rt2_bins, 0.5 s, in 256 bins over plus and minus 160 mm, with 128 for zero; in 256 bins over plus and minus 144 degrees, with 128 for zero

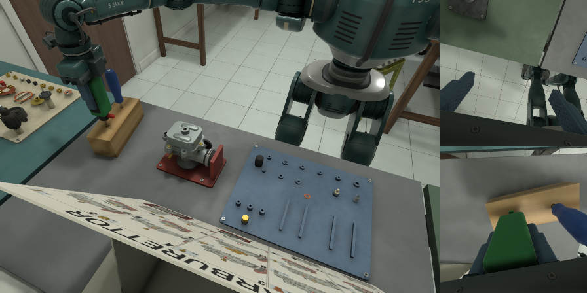R 471 -609 158, 1 0 -100, -98 -17 -1, 42. L 331 366 307, 0 0 -100, 0 -100 0, 110. Base. Camera 861 -113 563, -63 -25 -73, -37 93 0

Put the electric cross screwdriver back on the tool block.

0 128 128 128 128 128 128 121 128 128 128 128 128 128 0 128 128 128
